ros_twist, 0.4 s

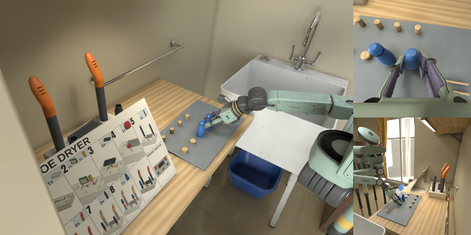R 696 -170 841, 65 20 -73, 29 -96 0, 33. Base. Camera 269 591 1514, 50 -62 -61, -75 -66 6

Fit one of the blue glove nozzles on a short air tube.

twist: {linear: {x: 0.000, y: 0.000, z: 0.027}, angular: {x: 0.00, y: 0.00, z: 0.00}}
gripper: {position: 0.000}
cmd_vel: {linear: {x: 0.000, y: 0.000}, angular: {z: 0.000}}
